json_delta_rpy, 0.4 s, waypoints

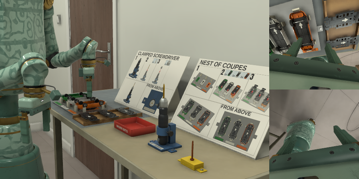R 309 -279 66, -1 0 -100, 0 -100 0, 110. L 279 223 96, 1 1 -100, 37 -93 -1, 68. Base. Camera 875 -1180 406, -26 95 -19, 96 26 0

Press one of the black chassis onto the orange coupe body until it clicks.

{"right": {"position": {"x": -0.6, "y": 0.1, "z": 0.9}, "rotation": {"roll": -0.1, "pitch": -0.5, "yaw": 0.0}}, "left": {"position": {"x": 13.2, "y": -48.2, "z": 0.0}, "rotation": {"roll": -0.4, "pitch": 0.5, "yaw": -33.7}}, "base": {"forward": 0.6, "left": -0.8, "turn_left": 0.0}}
